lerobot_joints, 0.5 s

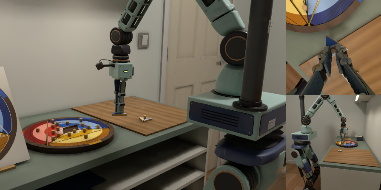R joints -18 32 -6 114 6 33 -63, 461 102 86, 0 0 -100, 95 -32 0, 10. Torso joints 397. Base. Camera -410 918 410, 66 -72 -22, -73 -68 4
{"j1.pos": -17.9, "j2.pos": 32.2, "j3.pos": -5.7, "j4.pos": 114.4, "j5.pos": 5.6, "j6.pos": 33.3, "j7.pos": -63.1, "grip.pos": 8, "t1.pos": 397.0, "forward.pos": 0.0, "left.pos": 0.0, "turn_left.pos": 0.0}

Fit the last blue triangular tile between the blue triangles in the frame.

{"j1.pos": -30.2, "j2.pos": 36.2, "j3.pos": -15.0, "j4.pos": 107.8, "j5.pos": 14.7, "j6.pos": 37.7, "j7.pos": -25.0, "grip.pos": 5, "t1.pos": 397.0, "forward.pos": 0.0, "left.pos": 0.2, "turn_left.pos": 0.0}
